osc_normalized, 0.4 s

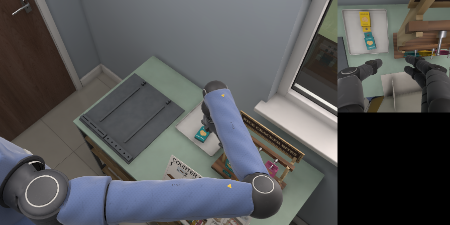R 713 -456 272, 13 -10 -99, -33 -94 5, 58, tips 0 -41 176, 15 39 179, -15 40 178. Base. Camera 18 -694 1620, 43 31 -85, 52 -85 -4

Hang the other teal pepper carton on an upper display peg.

[0.300, 0.260, -0.392, 0.054, 0.335, 0.071, 0.23, 0.000, 0.000, 0.000, 0.000, 0.000, 0.000, 0.000, 0.000, 0.000, 0.000, 0.000, 0.000]
